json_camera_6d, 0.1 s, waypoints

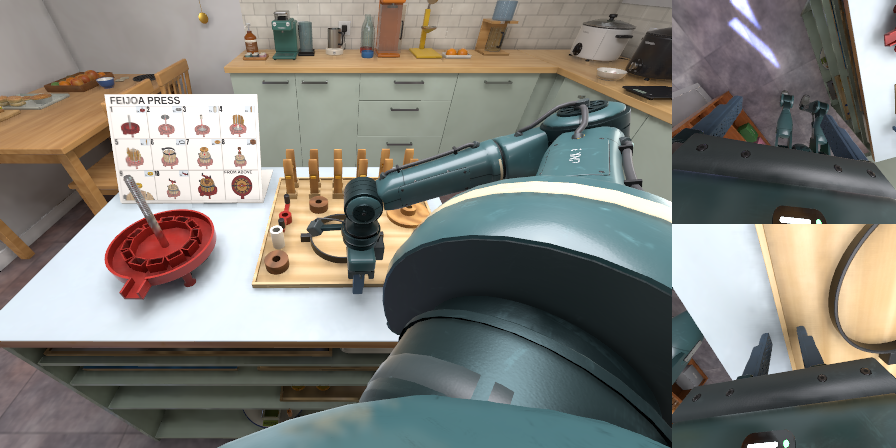R 44 118 604, 0 75 66, -2 -66 75, 36. L -438 135 106, 0 75 66, 65 -50 58, 110. Base. Head -50 41. Camera 513, 0 -75 -66
{"right": {"position": [0.044, 0.118, 0.604], "rotation": [-1.000, 0.013, -0.013, -0.018, -0.660, 0.751], "gripper": 0.036}, "left": {"position": [-0.438, 0.135, 0.106], "rotation": [-0.764, -0.424, 0.486, 0.645, -0.502, 0.576], "gripper": 0.110}, "base": [0.000, 0.000, 0.000], "head": [-0.869, 0.717]}

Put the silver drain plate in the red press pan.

{"right": {"position": [0.047, 0.108, 0.597], "rotation": [-1.000, 0.001, -0.008, -0.006, -0.657, 0.754], "gripper": 0.057}, "left": {"position": [-0.438, 0.135, 0.106], "rotation": [-0.764, -0.424, 0.486, 0.645, -0.502, 0.576], "gripper": 0.110}, "base": [0.001, 0.000, -0.001], "head": [-0.867, 0.717]}
